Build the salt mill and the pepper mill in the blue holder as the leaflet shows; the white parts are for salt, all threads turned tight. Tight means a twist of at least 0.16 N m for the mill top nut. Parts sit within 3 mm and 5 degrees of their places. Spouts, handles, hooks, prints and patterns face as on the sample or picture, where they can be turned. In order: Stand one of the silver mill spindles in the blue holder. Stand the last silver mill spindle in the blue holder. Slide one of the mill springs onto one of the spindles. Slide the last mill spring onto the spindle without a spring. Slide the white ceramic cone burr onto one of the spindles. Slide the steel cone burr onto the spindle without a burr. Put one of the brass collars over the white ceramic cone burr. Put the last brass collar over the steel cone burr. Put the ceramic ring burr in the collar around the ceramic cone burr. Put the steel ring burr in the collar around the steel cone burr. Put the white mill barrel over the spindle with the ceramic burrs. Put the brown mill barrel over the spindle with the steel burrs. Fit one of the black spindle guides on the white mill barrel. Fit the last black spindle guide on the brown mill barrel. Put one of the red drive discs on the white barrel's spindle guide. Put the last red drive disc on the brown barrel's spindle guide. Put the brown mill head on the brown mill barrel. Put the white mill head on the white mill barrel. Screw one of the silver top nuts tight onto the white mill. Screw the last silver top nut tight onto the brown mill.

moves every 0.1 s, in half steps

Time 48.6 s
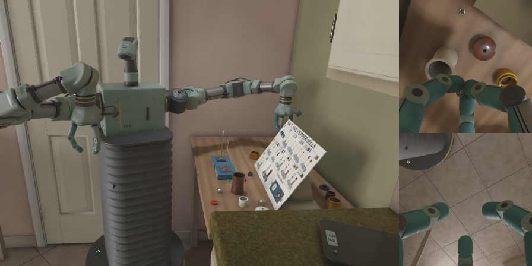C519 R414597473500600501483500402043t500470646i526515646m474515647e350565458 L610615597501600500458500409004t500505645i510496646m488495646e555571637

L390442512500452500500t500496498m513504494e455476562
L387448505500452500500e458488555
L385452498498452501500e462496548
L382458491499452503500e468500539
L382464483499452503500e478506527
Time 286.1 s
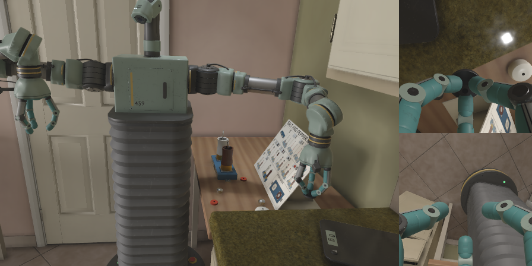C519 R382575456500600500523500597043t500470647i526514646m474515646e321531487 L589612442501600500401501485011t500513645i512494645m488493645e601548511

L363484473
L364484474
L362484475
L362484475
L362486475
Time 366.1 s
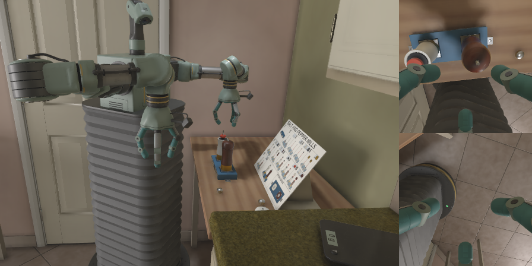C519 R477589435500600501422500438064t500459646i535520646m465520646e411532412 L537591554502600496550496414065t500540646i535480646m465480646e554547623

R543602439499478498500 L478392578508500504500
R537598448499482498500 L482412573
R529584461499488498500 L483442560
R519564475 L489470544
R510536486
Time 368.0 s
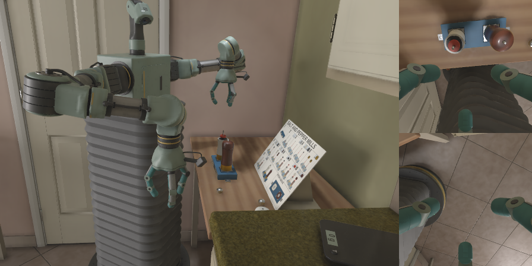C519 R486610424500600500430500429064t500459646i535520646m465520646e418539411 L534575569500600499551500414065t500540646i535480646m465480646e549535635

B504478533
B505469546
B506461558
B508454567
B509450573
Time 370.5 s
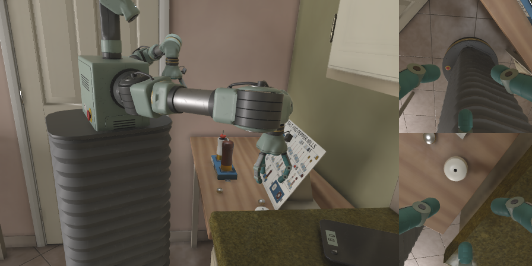C519 R563610461500600500519500402064t500459646i535520646m465520646e536539397 L470574582501600500600499493065t500540646i535480646m465480646e425535631

B495493535
R499498498 B497497520
hold
hold
hold
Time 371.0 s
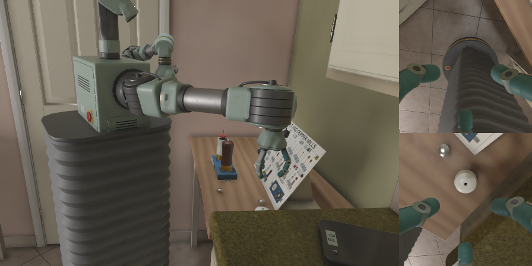C519 R565610468500600500526500403064t500459646i535520646m465520646e542539402 L464575582500600500600500500065t500540646i535480646m465480646e415535629

hold
hold
R496518498
R499544498
R499578498
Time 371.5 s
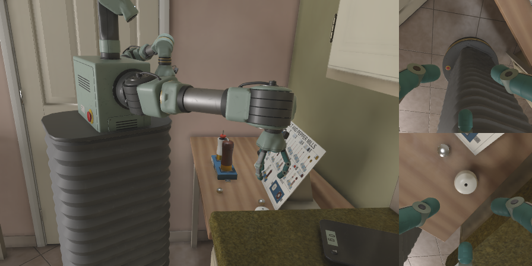C519 R565613468500600500526500403064t500459646i535520646m465520646e542540402 L464574582500600500600500500065t500540646i535480646m465480646e415535629

R500602500
R500616500
R499618498
R499600498
R496578498
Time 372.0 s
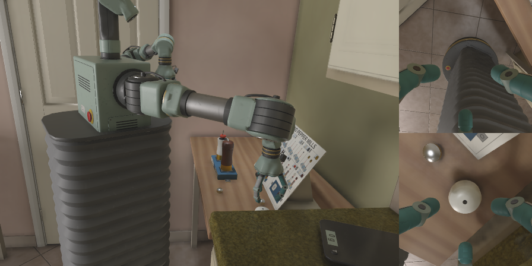C519 R565635467500600500526500403064t500459646i535520646m465520646e544549406 L464575582500600500600500500065t500540646i535480646m465480646e415535629

R497546499502498499500
R497522499
hold
hold
hold
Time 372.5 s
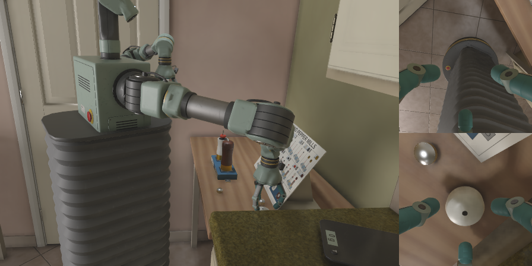C519 R565641467500600500527500404064t500459646i535520646m465520646e545551407 L464574582500600500600500500065t500540646i535480646m465480646e415535629

R497510499
R497522499
R496534501
R497538499
R497538499
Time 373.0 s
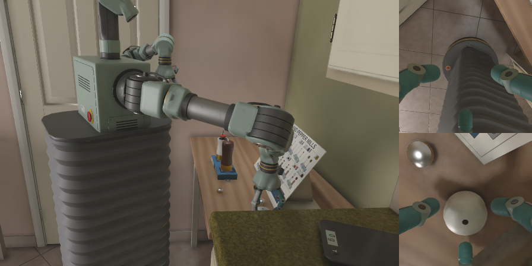C519 R565647468500600500527500404064t500459646i535520646m465520646e545554409 L464575582500600500600500500065t500540646i535480646m465480646e415535629

R497532499
R497522499
hold
hold
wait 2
Rt500505500i496497500m504498500
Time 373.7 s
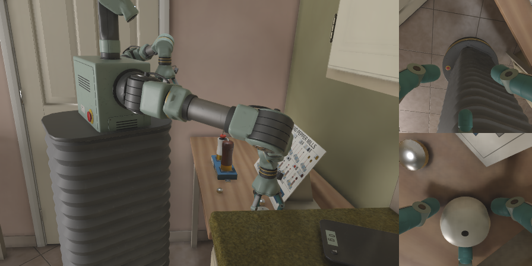C519 R565651467500600500527500404064t500459646i535520646m465520646e545556410 L464574582500600500600500500065t500540646i535480646m465480646e415535629

hold
Rt500505500m504498500
Rt500505500i496498500m504498500
Rt500505500i496498500m504498500
Rt500505500i496498500m504498500
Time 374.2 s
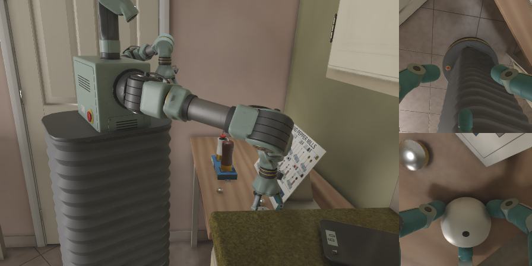C519 R565651467500600500527500404053t500466646i530517646m470517646e545556410 L464575582500600500600500500065t500540646i535480646m465480646e415535629

Rt500501500i499500500m501499500
Rt500505499i493496498m507496498
Rt500510496i487492495m513492495
Rt500513495i483490493m517490493
R497490499
R497478499
R496458508e504476502
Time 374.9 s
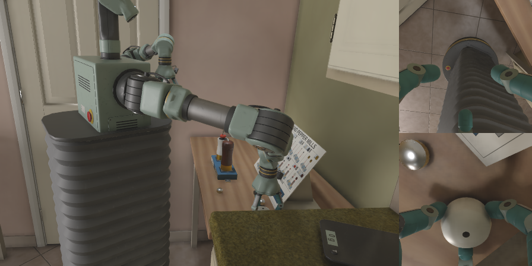C519 R565650467500600500527500404048t500469646i528516646m472516646e545555409 L464575582500600500600500500065t500540646i535480646m465480646e415535629

R492438520
R484422540498500501500
R475412566498498501500
R470408588
R465410601499496498500
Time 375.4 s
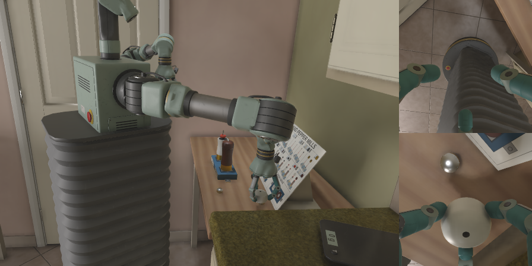C519 R562636476500600500527500404048t500469646i528516646m472516646e548549413 L464574582500600500600500500065t500540646i535480646m465480646e415535629

R462416611
R458422613500496500500
R458424616
R458428616500496500500
R459430617
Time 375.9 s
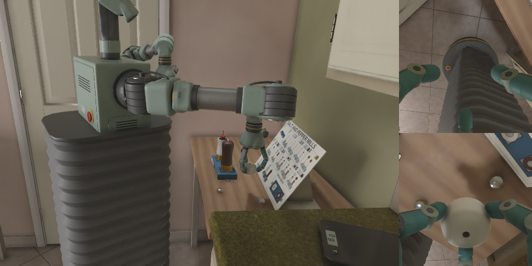C519 R555620499500600500530500404048t500469646i528516646m472516646e553542432 L464575582500600500600500500065t500540646i535480646m465480646e415535629

R459434620500496500500
R457438621
R457440621500496500500
R455444623
R456444624500496500500
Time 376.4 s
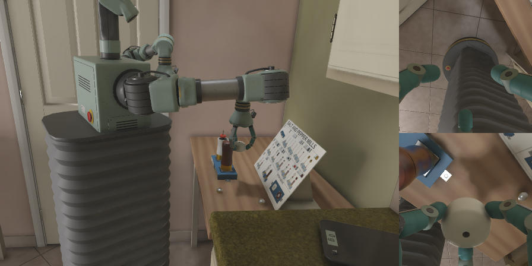C519 R546608524500600499532499405048t500469646i528516646m472516646e555536456 L464575583500600500600500500065t500540646i535480646m465480646e415535629

R456448624
R455452625501496502500
R455458625
R454464628502496499500
R456478627
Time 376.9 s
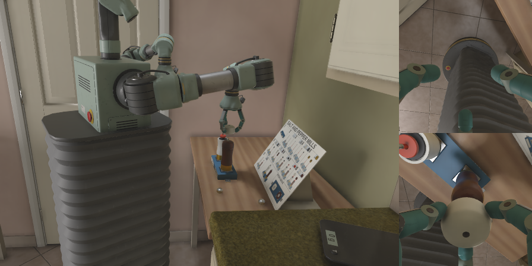C519 R538599551500600499534499406048t500469646i528516646m472516646e548531482 L464575583500600500600500500065t500540646i535480646m465480646e415535629

R457494621
R464514600
R474532569
R487534538
R493524514
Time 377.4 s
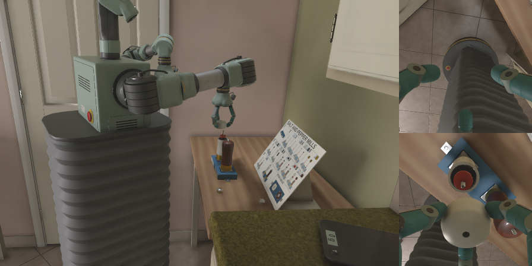C519 R531602570500600499535499406048t500469646i528516646m472516646e539533501 L463575583501600500600499500065t500540646i535480646m465480646e415535629

hold
hold
R498498497
hold
hold
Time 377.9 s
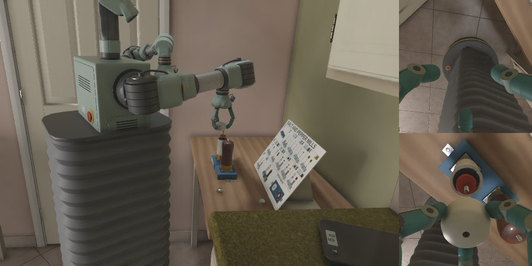C519 R531604571501600499535499406048t500469646i528516646m472516646e539535501 L464575583501600500600499500065t500540646i535480646m465480646e415535629

hold
R501498494
R503498493
hold
hold
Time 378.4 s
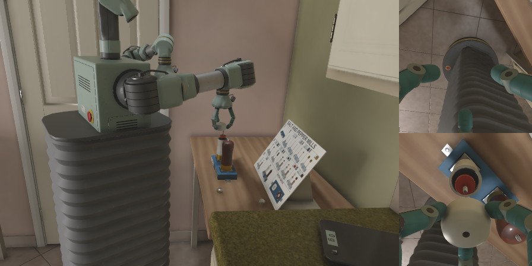C519 R531604570501600499535499406048t500469646i528516646m472516646e539535501 L464575583501600500600499500065t500540646i535480646m465480646e415535629

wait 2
R502498499
R504498502
R506500505499500503500
R507500507
R508500509
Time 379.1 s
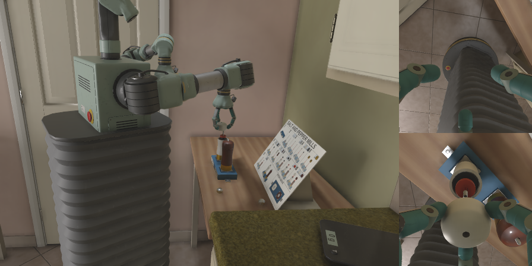C519 R532604572499600499535499406048t500469646i528516646m472516646e538535502 L464575583501600500600499500065t500540646i535480646m465480646e415535629

R508500509
R508500509502500499500
R507500507
R507500507
R507500507
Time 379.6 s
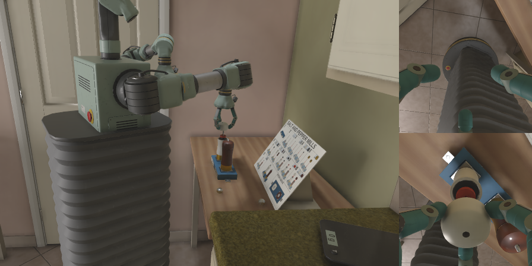C519 R534605574500600500535500406048t500469646i528516646m472516646e537536504 L464575583501600500600499500065t500540646i535480646m465480646e415535629

R508500509
R507502507
R505506504
R503508501
R501510497
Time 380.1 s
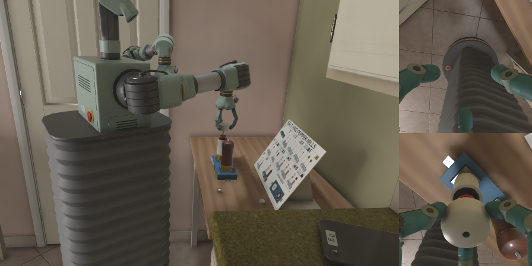C519 R536606576500600500535500406048t500469646i528516646m472516646e536537506 L464575583501600500600499500065t500540646i535480646m465480646e415535629

R501510497
R499512496
R499512496
R498512497
R498512497
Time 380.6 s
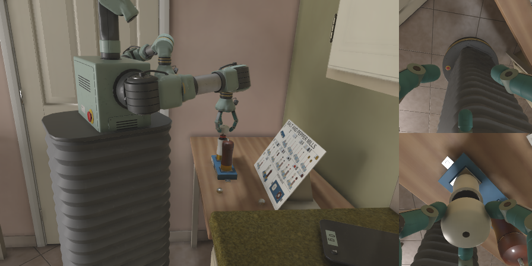C519 R536609576500600500535500406048t500469646i528516646m472516646e536539506 L464575583501600500600499500065t500540646i535480646m465480646e415535629

R498512497
R499512496
R499512496
R499512496
R499512496
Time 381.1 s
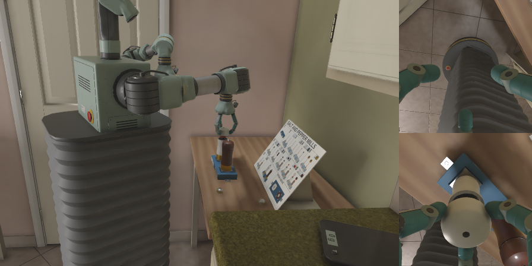C519 R536612576500600500535500406048t500469646i528516646m472516646e536541506 L464575583501600500600499500065t500540646i535480646m465480646e415535629

R499512496
R498512497
R498512497
R498512497
R498512497
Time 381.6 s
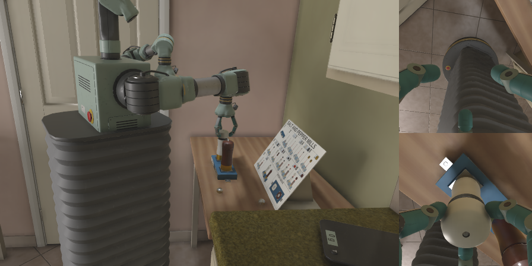C519 R536615576500600500535500406048t500469646i528516646m472516646e536543506 L464575583501600500600499500065t500540646i535480646m465480646e415535629

R498512497
R499512496
R499512496
R499510496
R499506496
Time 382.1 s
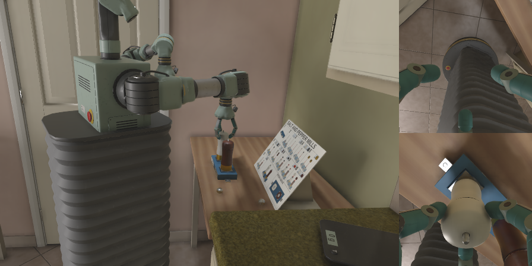C519 R536618576500600500535500406048t500469646i528516646m472516646e536545507 L463575583501600500600499500065t500540646i535480646m465480646e415535629

R499496496
hold
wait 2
R498498497
hold
Rt500509497i488493496m512493496
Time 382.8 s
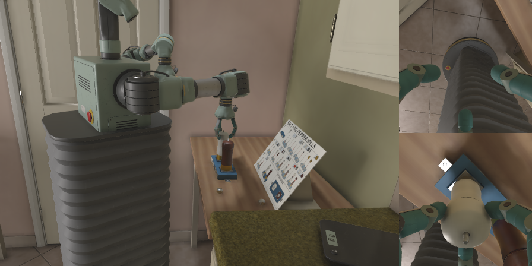C519 R536617576500600500535500406048t500469646i528516646m472516646e536544507 L464575583501600500600499500065t500540646i535480646m465480646e415535629

Rt500503499i496497499m504497499
Rt500499500i501500500m499500500
Rt500498500i502501500m498501500
Rt500497500i503502500m497502500
Rt500496500i503502500m497502500
Rt500494500i504503500m496503500
hold
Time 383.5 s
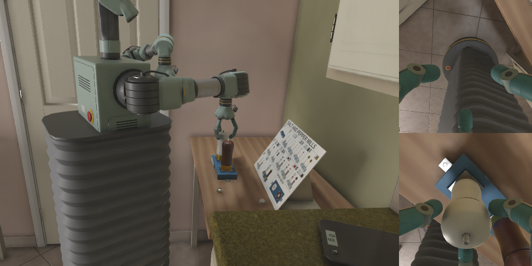C519 R536618576500600500535500406060t500462646i533519646m467519646e536545507 L464575583501600500600499500065t500540646i535480646m465480646e415535629

Rm497501500
hold
R499492496
R499472496
R499448496
R503430493502498499500t500499501i501500501
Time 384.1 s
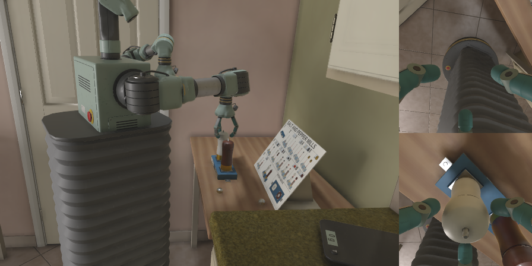C519 R536615576500600500535500406064t500460646i534520646m465520646e536542506 L464575583500600500600500500065t500540646i535480646m465480646e415535629

R511426488502496499500
R532440469500488500500
R553458447500478500500
R570484425500466500500
R577502411500458500500
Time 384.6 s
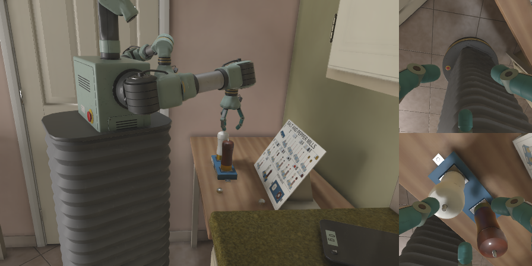C519 R543604570500600500544500410065t500459647i535520647m465520646e540535499 L463575583501600500600499500065t500540646i535480646m465480646e415535629

R577516404500454500500
R574524399500452500500
R564530396500452500500
R559536395500452500500
R552540392500454500500
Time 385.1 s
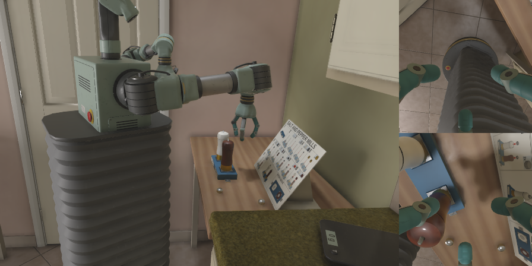C519 R557609550500600500571500430065t500459647i535520647m465520646e550536481 L464575583501600500600499500065t500540646i535480646m465480646e415535629

R548542390500454500500
R543546389500452500500
R537548388498452501500
R532550387500452500500
R526550385500452500500
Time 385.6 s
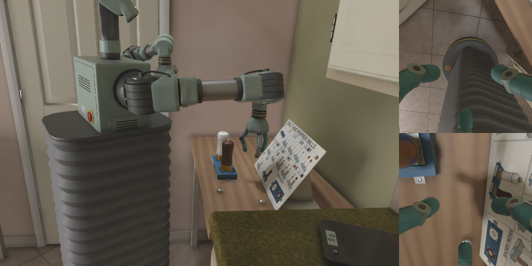C519 R567619528500600500590500457065t500459647i535520647m465520646e555539461 L464575583500600500600500500065t500540646i535480646m465480646e415535629

R520552387500452500500
R514554386500452500500
R508558388500454500500
R503562387500456500500
R497568389500464500500
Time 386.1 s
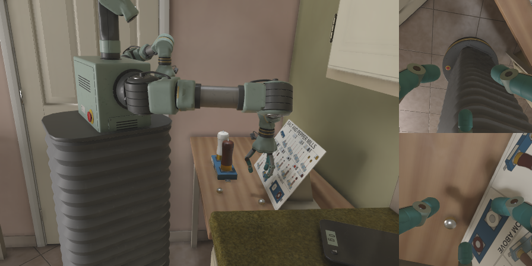C519 R570631505500600500599500489065t500459647i535520647m465520646e555544441 L464575582500600500600500500065t500540646i535480646m465480646e415535629

R493572394500474500500
R487570414
R490558439
R492538467
hold
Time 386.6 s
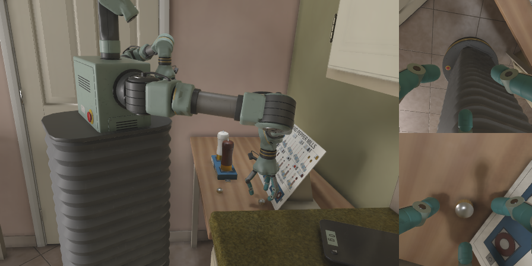C519 R569644489500600500600500501065t500459647i535520647m465520646e553550429 L464574582500600500600500500065t500540646i535480646m465480646e415535629

hold
hold
R497498499
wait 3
R497496502
hold
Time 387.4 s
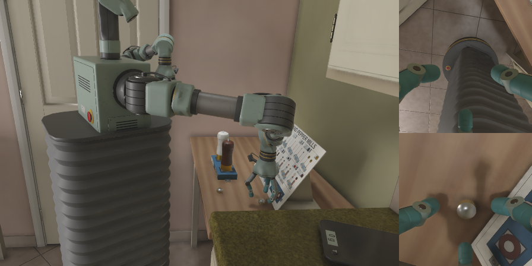C519 R569645488500600500600500501065t500459647i535520647m465520646e553551429 L464575582500600500600500500065t500540646i535480646m465480646e415535629

hold
hold
R497498499
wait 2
Rt500509500i492495500m507496501
Rt500513500i489494500m510495501
Rt500513499i489494499m510494500
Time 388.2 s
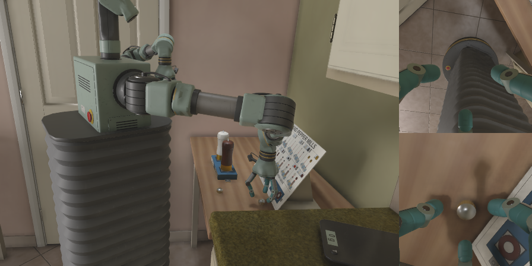C519 R568645489500600500600500501052t500466647i530517647m470517647e553551429 L464575582500600500600500500065t500540646i535480646m465480646e415535629

Rt500503499i496498499m504498499
Rt500507498i491495497m509495497
Rt500501500i498499500m502499500
Rt500506499i493496498m507496498
Rt500500501i501501501m500500501
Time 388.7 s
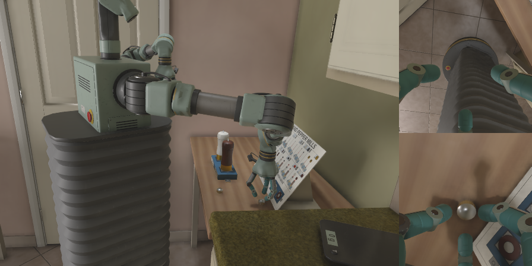C519 R568645489500600500600500501034t500475646i521512646m478512646e553551429 L464575582500600500600500500065t500540646i535480646m465480646e415535629

R500504500t500503499i496498499m505498499
R502518499t500498501i503501501m498501501
R502532499497500499500i502501501m498501501
R499540498
R497534499
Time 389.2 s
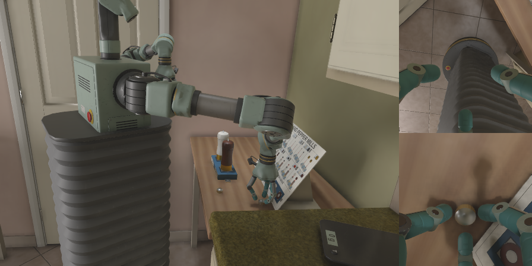C519 R569649489500600499600500501034t500474646i522512646m478512646e553553431 L464575582500600500600500500065t500540646i535480646m465480646e415535629

hold
hold
hold
hold
Rt500505500i496498500m504498500
hold
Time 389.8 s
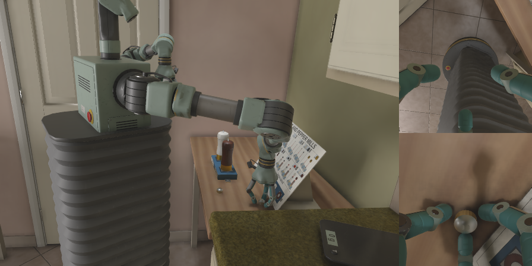C519 R569652489500600499600500501034t500475647i521512646m479512647e553555432 L464574582500600500600500500065t500540646i535480646m465480646e415535629

Rt500505500i496498500m504498500
Rt500505500i496498500m504497500
Rt500505500i496498500m504497500
Rt500505500i496498500m504497500
Rt500502499i498499499m503499499
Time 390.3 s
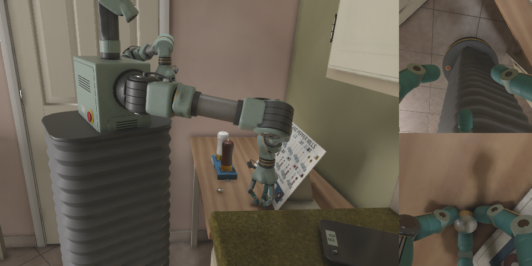C519 R569652489500600499600500501022t500482647i517510647m483509647e553555432 L464575582500600500600500500065t500540646i535480646m465480646e415535629

R499498498t500505497i493495496m508496496
Rt500509495i488492493m513493493
Rt500511495i486492493m514492492
R497490499502500499500i487493493
R497478499503500501500m513492493
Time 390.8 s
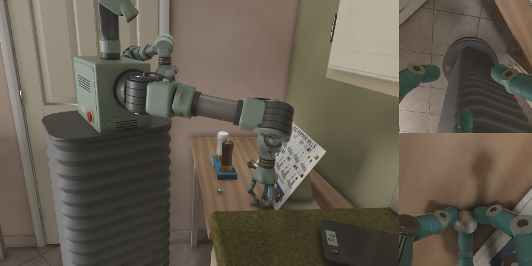C519 R569652489500600499600500501019t500483646i516509646m485509646e553555432 L464575582500600500600500500065t500540646i535480646m465480646e415535629

R496458505503498501500
R493440514503496501500
R488422535502492499500
R478410556500486500500
R471404578500478500500
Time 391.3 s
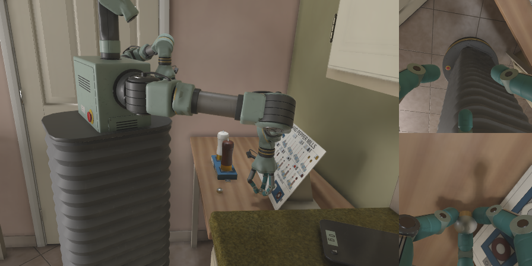C519 R567641493500600501600500505019t500483646i515509646m485509646e553549432 L464574582500600500600500500065t500540646i535480646m465480646e415535629

R464404592500476500500
R462408601500474500500
R460414605500474500500
R460418607500474500500
R460422607500474500500
